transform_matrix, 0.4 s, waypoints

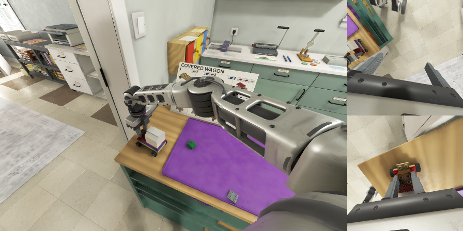R 569 -71 68, 1 0 -100, 56 -83 0, 30. L 359 291 422, 0 0 -100, 0 100 0, 110. Base. Head -24 42. Camera 116 -34 561, 68 -30 -67, -41 -91 0
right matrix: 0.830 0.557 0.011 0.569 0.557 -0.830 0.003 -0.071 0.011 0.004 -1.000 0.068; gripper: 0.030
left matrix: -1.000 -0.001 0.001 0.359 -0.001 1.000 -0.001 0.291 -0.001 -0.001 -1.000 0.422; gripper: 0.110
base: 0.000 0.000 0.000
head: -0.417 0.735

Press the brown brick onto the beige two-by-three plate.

right matrix: 0.827 0.562 -0.004 0.566 0.563 -0.827 0.001 -0.072 -0.003 -0.003 -1.000 0.054; gripper: 0.000
left matrix: -1.000 -0.001 0.000 0.359 -0.001 1.000 0.000 0.291 0.000 0.000 -1.000 0.422
